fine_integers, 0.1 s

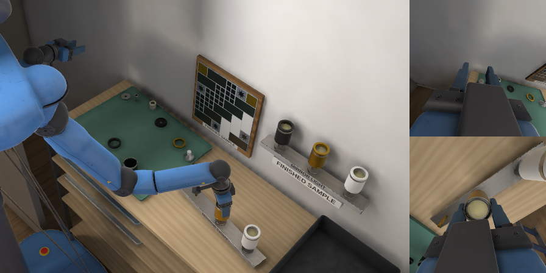R 496 -570 117, 14 -8 -99, -51 -86 0, 57. L 519 272 360, 94 12 -32, 12 -99 0, 42. Base. Camera -368 -1125 1573, 54 42 -73, 68 -73 8
49632,-56963,11697,29796,-8222,2389,5698,51850,27174,36040,-24868,-1518,-17938,4163,0,0,0

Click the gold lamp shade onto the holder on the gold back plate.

49620,-56930,11810,29841,-8217,2258,4414,51759,27279,36038,-24874,-1524,-17942,4163,-14,15,0
